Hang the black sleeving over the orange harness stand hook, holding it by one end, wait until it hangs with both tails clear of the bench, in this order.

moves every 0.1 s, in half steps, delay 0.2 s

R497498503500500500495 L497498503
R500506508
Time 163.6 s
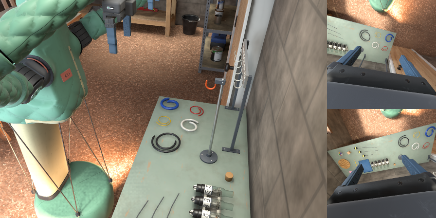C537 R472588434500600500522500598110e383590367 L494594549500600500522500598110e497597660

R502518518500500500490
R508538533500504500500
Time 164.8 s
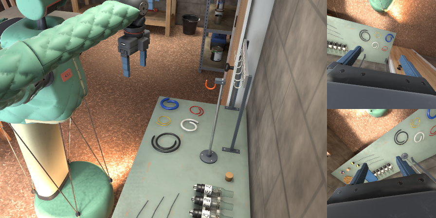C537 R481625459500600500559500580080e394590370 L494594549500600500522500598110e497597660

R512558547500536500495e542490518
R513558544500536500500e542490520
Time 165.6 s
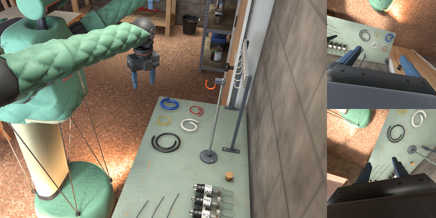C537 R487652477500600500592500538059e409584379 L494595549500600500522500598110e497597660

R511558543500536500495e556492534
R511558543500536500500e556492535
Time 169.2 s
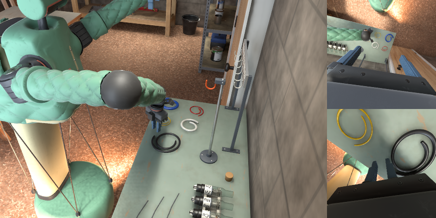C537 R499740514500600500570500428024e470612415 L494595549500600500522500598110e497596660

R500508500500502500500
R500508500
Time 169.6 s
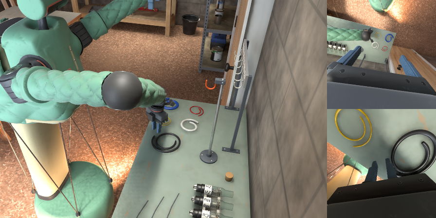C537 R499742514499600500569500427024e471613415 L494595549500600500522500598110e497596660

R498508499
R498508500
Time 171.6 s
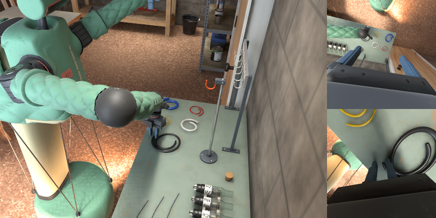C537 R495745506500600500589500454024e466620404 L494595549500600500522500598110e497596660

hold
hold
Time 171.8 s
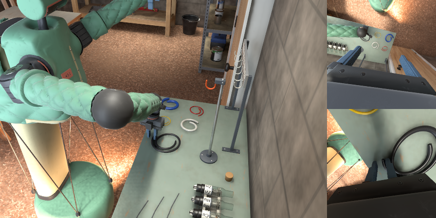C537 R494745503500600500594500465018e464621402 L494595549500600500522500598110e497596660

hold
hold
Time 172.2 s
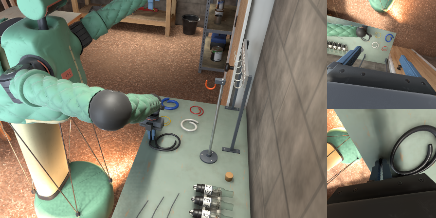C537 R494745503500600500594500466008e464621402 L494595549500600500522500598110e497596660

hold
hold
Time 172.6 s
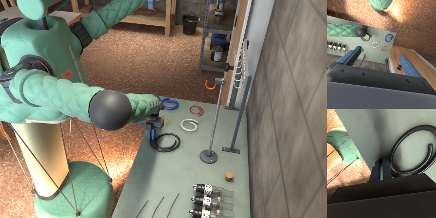C537 R493745503500600500594500466008e464620402 L494595549500600500522500598110e497596660

hold
hold
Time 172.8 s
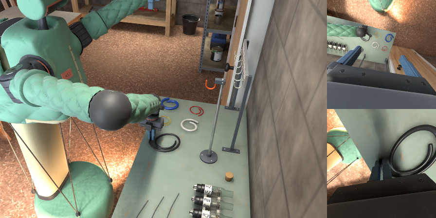C537 R493745503500600500594500466008e464620402 L494595549500600500522500598110e497596660

hold
hold
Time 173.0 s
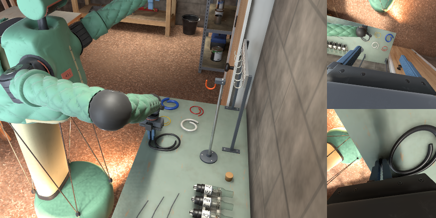C537 R493745503500600500594500466008e464620402 L494595549500600500522500598110e497596660

hold
hold
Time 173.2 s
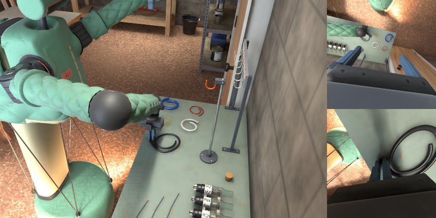C537 R493745503500600500594500466008e464620402 L494595549500600500522500598110e497596660

hold
hold
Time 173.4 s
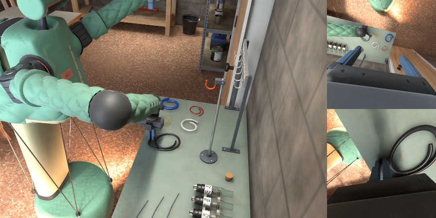C537 R493745503500600500594500466008e464620402 L494595549500600500522500598110e497596660

hold
R498480500
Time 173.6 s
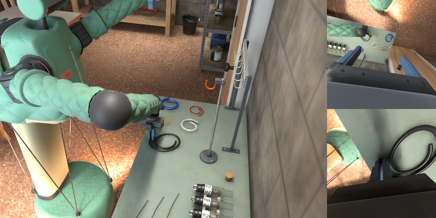C537 R493745503500600500594500466008e464620402 L494595549500600500522500598110e497596660

R498456500
R502424500500502500500e480462493
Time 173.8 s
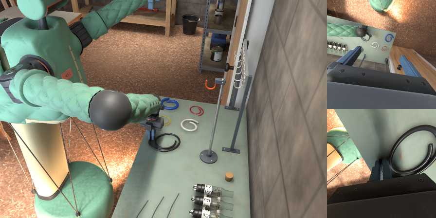C537 R493745503500600500594500466008e464620402 L494595549500600500522500598110e497596660

R506402499500508500500e471450491
R516390498500518500500e468448489
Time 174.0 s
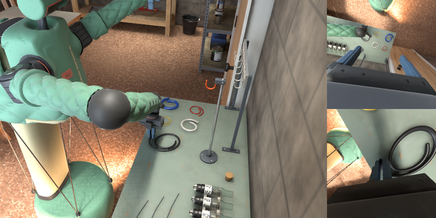C537 R493739503500600500594500466008e461615401 L494595549500600500522500598110e497596660

R524388496500526500500e469450493
R532390496500532500500e472452497
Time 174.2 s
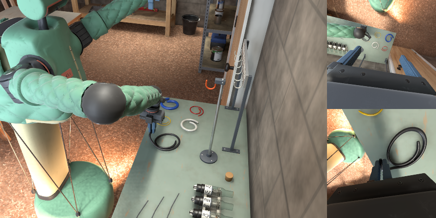C537 R495728503500600500593500462008e457609399 L494595549500600500522500598110e497596660

R534390496500538500500e473454499
R533388494500540500500e474456504
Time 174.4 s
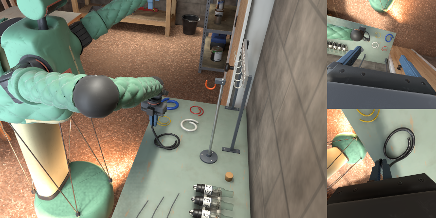C537 R498716502500600500588500453008e453603399 L494594549500600500522500598110e497596660

R533390494500538500500e477458508
R533388494500538500500e477456508
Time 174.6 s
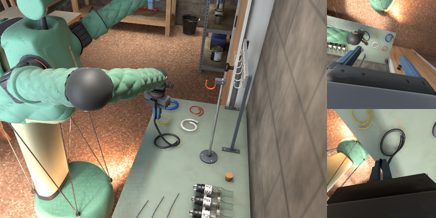C537 R501708502500600500583500444008e451600398 L494595549500600500522500598110e497596660

R533386494500538500500e478456512
R533388494500540500500e481458515
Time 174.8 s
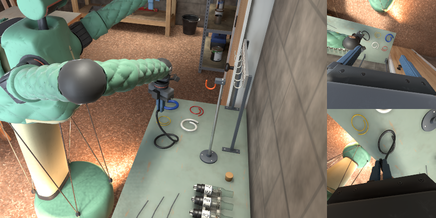C537 R505694501500600500571500430008e446592399 L494595549500600500522500598110e497596660

R532390494500538500500e483462516
R531390492500538500500e486462518
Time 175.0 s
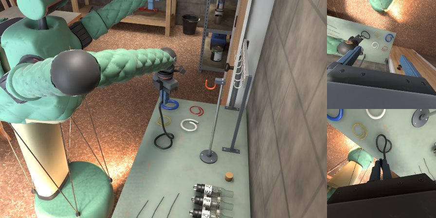C537 R508684501500600500563500423008e444589399 L494595549500600500522500598110e497596660

R531390490500538500500e484462520
R525388492498538500500e485460522
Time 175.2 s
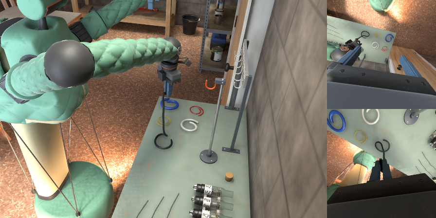C537 R513670500500600500549500413008e440581401 L494595549500600500522500598110e497596660

R520384491498538499500e483460525
R522386488500538498500e485462524
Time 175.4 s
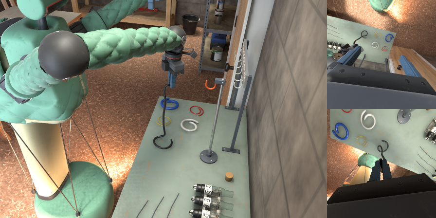C537 R516659499499600500536500407008e437576403 L494595549500600500522500598110e497597660

R529388485500538500500e488464528
R541398482500538500500e502470534
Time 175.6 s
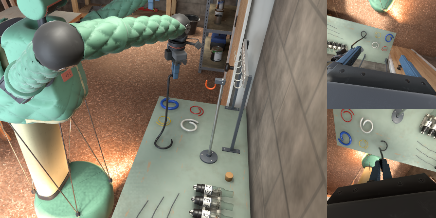C537 R519646498500600500522500402008e434571405 L494595549500600500522500598110e497596660

R554402478500538500500e510476539
R560406475500538500500e517478543
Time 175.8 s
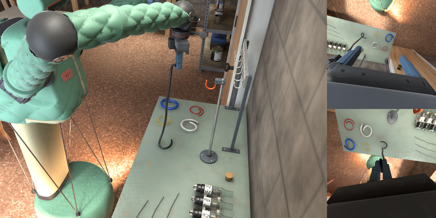C537 R521638497500600500512500401008e433569407 L494594549500600500522500598110e497596660

R562406474500538498500
R560408475498540499500
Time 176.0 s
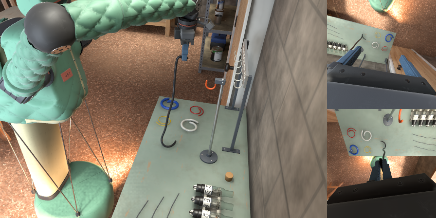C537 R528625494499600500494500400008e432564412 L494595549500600500522500598110e497597660

R556414476498538499500
R556430476500538498500
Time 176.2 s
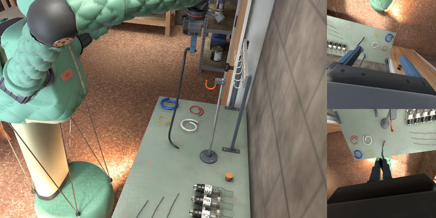C537 R534618492499600500484500401008e433563414 L495595549500600500522500598110e497596660

R558450475500538498500
R556474476500538500500e541502550
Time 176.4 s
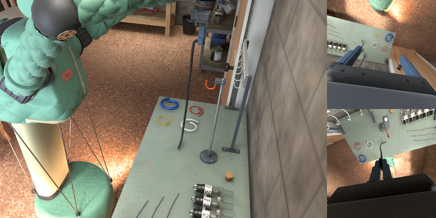C537 R542607489500600500466500406008e435560421 L494595549500600500522500598110e497596660

R554488476500540500500
R546494478500540498500
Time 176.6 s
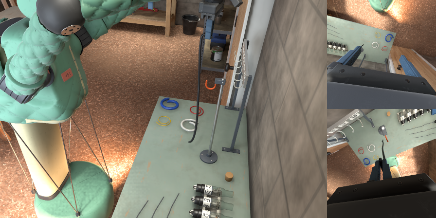C537 R548602487500600500454500411008e438559426 L494595549500600500522500598110e497596660

R533496482500538498500
R513496486500538498500
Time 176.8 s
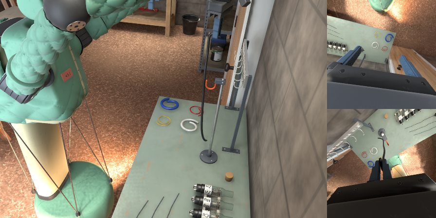C537 R554602484499600500441500419008e440559429 L495595549500600500522500598110e497596660

R499496488500538498500
R492496492500538500500
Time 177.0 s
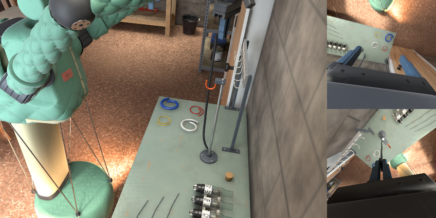C537 R557602483499600500433500426008e441559430 L495595549500600500522500598110e497596660

R490498494500538500500e516508508
R490500494500536500500e520518497
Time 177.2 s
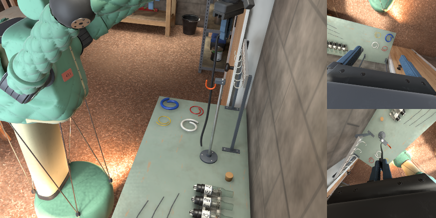C537 R558602482500600500423500436008e440558431 L494595549500600500522500598110e497596660

R492500494500534500500e520518497
R495498495500524500500
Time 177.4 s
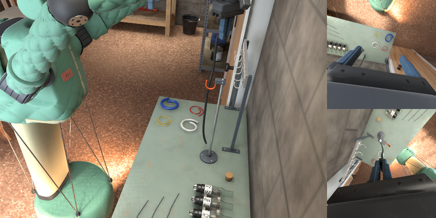C537 R556602482500600500413500451008e439558430 L494594549500600500522500598110e497596660

R493496498500514500500
R493496498
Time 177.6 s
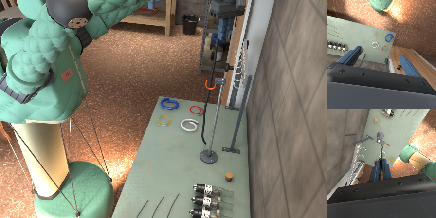C537 R556602481500600500408500461008e439558430 L494595549500600500521500598110e497597660

hold
hold
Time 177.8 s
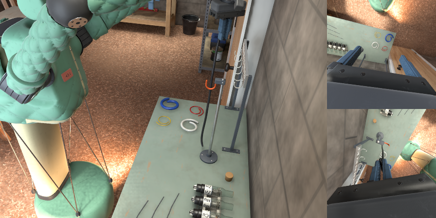C537 R556602481500600500406500465008e439557430 L495595549500600500522500598110e497596660

hold
hold
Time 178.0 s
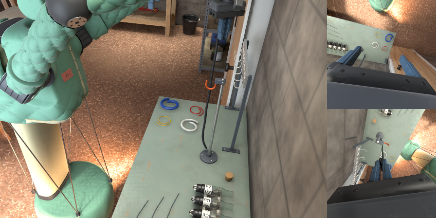C537 R556602481500600500406500465008e439557430 L494595549500600500522500598110e497596660

hold
hold
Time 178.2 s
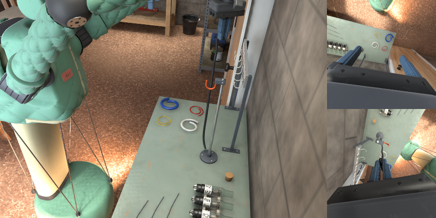C537 R556602481500600500406500465008e439558430 L494595549500600500522500598110e497596660

hold
hold
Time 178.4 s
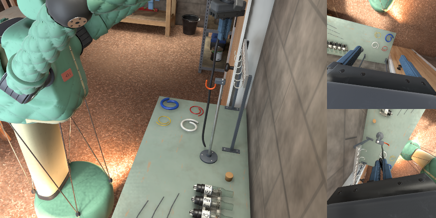C537 R556602481500600500406500465008e439558430 L494595549500600500522500598110e497596660

hold
hold
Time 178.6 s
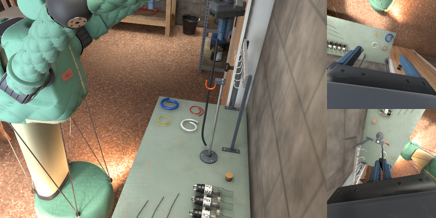C537 R556602481500600500406500465008e439558430 L494595549500600500522500598110e497596660

hold
hold
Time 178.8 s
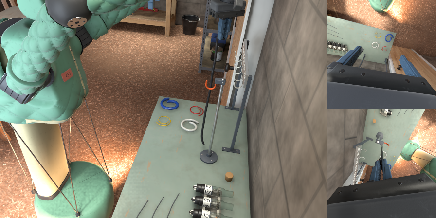C537 R556602481500600500406500465008e439558430 L494595549500600500522500598110e497596660

hold
hold
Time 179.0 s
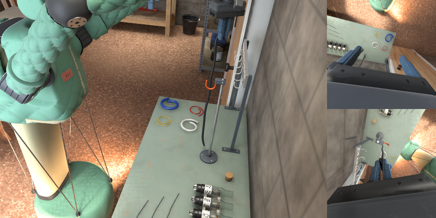C537 R556602481500600500406500465008e439558430 L494595549500600500522500598110e497596660

hold
hold
